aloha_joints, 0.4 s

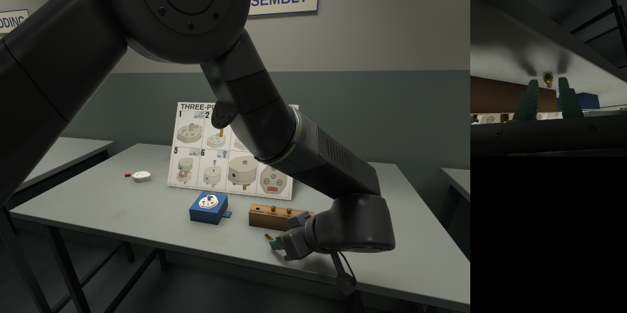R joints 43 64 61 50 73 59, 565 -314 23, 42 60 -68, -82 58 0, 24. Torso joints 500. Base. Camera 130 -383 417, 86 34 -39, 36 -93 -3
[0.759, 1.119, 1.058, 0.867, 1.266, 1.024, 0.22, 0.500, 0.000, 0.000, 0.000]

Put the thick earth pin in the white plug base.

[0.760, 1.127, 1.055, 0.872, 1.269, 1.017, 0.22, 0.500, 0.000, 0.000, 0.000]
